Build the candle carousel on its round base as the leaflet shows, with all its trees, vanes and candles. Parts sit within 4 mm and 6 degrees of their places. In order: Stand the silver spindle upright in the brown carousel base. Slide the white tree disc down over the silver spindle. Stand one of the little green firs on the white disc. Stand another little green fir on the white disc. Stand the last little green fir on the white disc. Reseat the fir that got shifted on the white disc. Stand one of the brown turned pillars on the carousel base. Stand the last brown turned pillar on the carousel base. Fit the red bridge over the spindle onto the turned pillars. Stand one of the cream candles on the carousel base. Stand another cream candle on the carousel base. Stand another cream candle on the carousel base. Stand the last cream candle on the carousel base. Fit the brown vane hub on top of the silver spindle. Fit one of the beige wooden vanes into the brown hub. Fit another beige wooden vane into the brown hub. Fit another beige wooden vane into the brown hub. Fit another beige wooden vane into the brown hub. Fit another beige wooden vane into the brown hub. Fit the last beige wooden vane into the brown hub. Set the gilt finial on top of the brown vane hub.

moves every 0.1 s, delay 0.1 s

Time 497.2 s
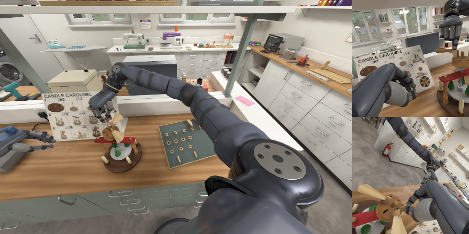C543 R421592345484598487434479428000t515541624i517555626m507545563r490543556l478542551e516563348 L367606322553578534501540408005t515463625i521443626m504443626r488443622l472440609e381582217 E459543

hold
hold
hold
Rt503509497
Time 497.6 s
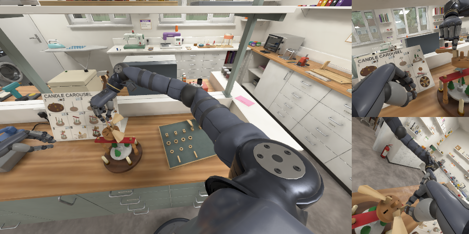C543 R421592345483597485434478428000t515541624i517555626m507545563r490543556l478542551e517563349 L367606322553578534501540408005t515463625i521443626m504443626r488443622l472440609e381582217 E459543

hold
hold
hold
hold
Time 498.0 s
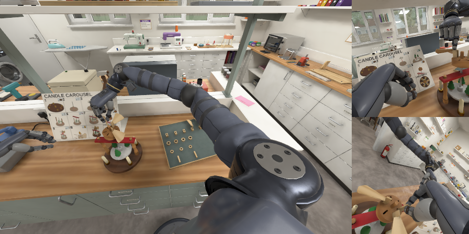C543 R421592345483597485434478428000t516541624i517555626m507545563r490543556l478542551e517563349 L367606322553578534501540408005t515463625i521443626m504443626r488443622l472440609e381582217 E459543

R499500499501500501500
R499500497503499501500
R499501495505497501500
R499502496
R499504498
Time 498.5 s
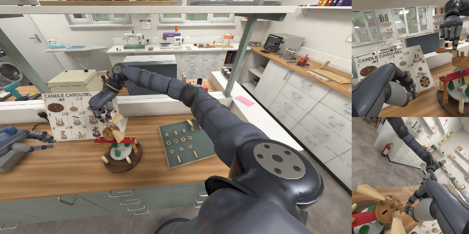C543 R421592344482598489436480426000t516541624i517555626m507545563r490543556l478542551e517563349 L367606322553578534501540408005t515463625i521443626m504443626r488443622l472440609e381582217 E459543

R500505499
R500504500
hold
hold
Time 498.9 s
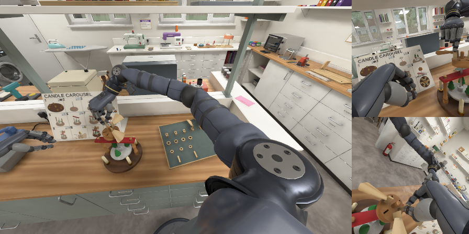C543 R421594343482598490436480426000t516541624i517555626m507545563r490543556l478542551e517564348 L367606322553578534501540408005t515463625i521443626m504443626r488443622l472440609e381582217 E459543

R500499499
hold
hold
hold
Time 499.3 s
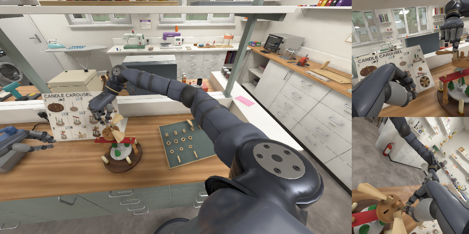C543 R420594343482598490436480426000t516541624i517555626m507545563r490543556l478542551e517564349 L367606322553578534501540408005t515463625i521443626m504443626r488443622l472440609e381582217 E459543

hold
hold
hold
R500503500501499501500
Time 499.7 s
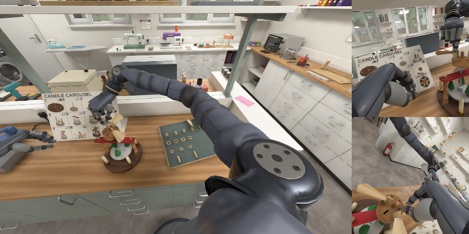C543 R420594343482598490436480426000t516541624i517555626m507545563r490543556l478542551e517564348 L367606322553578534501540408005t515463625i521443626m504443626r488443622l472440609e381582217 E459543

R500506500501498501500
R500506499
R500505499501500500500
R501503500502507500500
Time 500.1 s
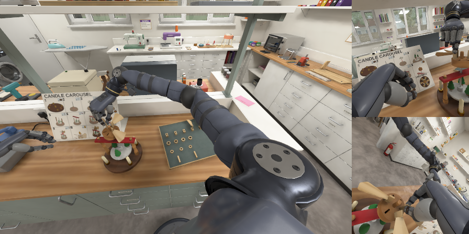C543 R420596343481598490438480424000t516541624i517555626m507545563r490543556l478542551e516565348 L367606322553578534501540408005t515463625i521443626m504443626r488443622l472440609e381582217 E459543

R503501501502514499500t502509498i502487496e519497505
R504500501501517498500
R503499500501518498500
R503500500501519498500
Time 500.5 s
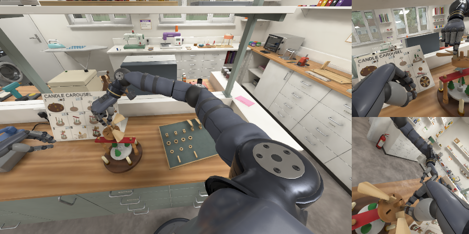C543 R421597344482598496426483435000t516540625i517554626m507545563r490543556l478542551e522564350 L367606322553578534501540409005t515463625i521443626m504443626r488443622l472440609e381582217 E459543

R502500501501519498500e516488504
R502500500501518498500
R503500500501518498500
R504500501501518499500
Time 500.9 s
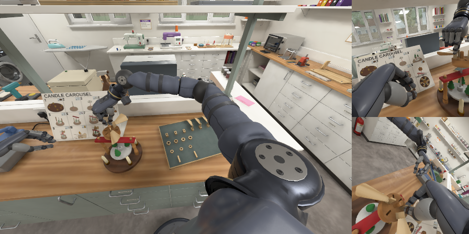C543 R422596344484599502410487458000t515540625i517554626m507545563r490543556l478542551e529560351 L367606322553578534501540408005t515463625i521443626m504443626r488443622l472440609e381582217 E459543

R504500501500519500500
R504500500500519500500
R504500499500518500500
R504500500500518500500
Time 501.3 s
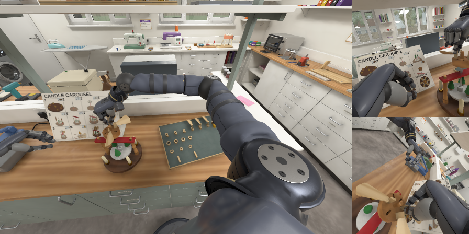C543 R424596345486599507402487484000t515540625i517554626m507545563r490543556l478542551e533556352 L367606322553578534500540408005t515463625i521443626m504443626r488443622l472440609e381582217 E459543

R504500499500519500500
R504500499500519500500
R503500499500517500500
R502500499500511500500e497496501
